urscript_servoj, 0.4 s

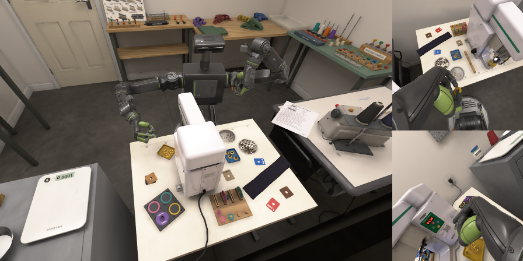R joints 80 76 -66 98 114 -25 60, 575 -297 901, 36 92 -17, 93 -37 0, 0, tips 21 44 80, 17 48 125, 6 44 74, -10 40 66, -22 39 60. L joints 126 37 -71 90 117 -104 93, 379 90 1009, -30 -53 -79, -87 -19 46, 7, tips 18 -31 107, 18 -62 108, 6 -43 70, -10 -41 62, -21 -39 57. Torso joints 99. Base. Camera 1117 -191 1515, -67 10 -73, 10 99 4
servoj([1.3975, 1.3260, -1.1526, 1.7057, 1.9828, -0.4295, 1.0551]) # right
rq_move(255) # right
set_thumb([0.021, 0.044, 0.080]) # right
set_index([0.017, 0.048, 0.125]) # right
set_middle([0.006, 0.044, 0.074]) # right
set_ring([-0.010, 0.040, 0.066]) # right
set_little([-0.022, 0.039, 0.060]) # right
servoj([2.2076, 0.6485, -1.2384, 1.5659, 2.0358, -1.8084, 1.6220]) # left
rq_move(237) # left
set_thumb([0.018, -0.031, 0.107]) # left
set_index([0.018, -0.062, 0.108]) # left
set_middle([0.006, -0.043, 0.070]) # left
set_ring([-0.010, -0.041, 0.062]) # left
set_little([-0.021, -0.039, 0.057]) # left
set_torso([0.099])
set_base([0.000, 0.000, 0.0000])

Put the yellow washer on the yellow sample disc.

servoj([1.4075, 1.3238, -1.1550, 1.7041, 1.9774, -0.4352, 1.0639]) # right
set_index([0.017, 0.049, 0.125]) # right
set_middle([0.006, 0.043, 0.075]) # right
servoj([2.2121, 0.6448, -1.2388, 1.5551, 2.0374, -1.8137, 1.6183]) # left
rq_move(242) # left
set_thumb([0.018, -0.032, 0.106]) # left
set_index([0.018, -0.059, 0.107]) # left
set_middle([0.006, -0.043, 0.071]) # left
set_torso([0.056])
set_base([0.000, 0.000, -0.0002])
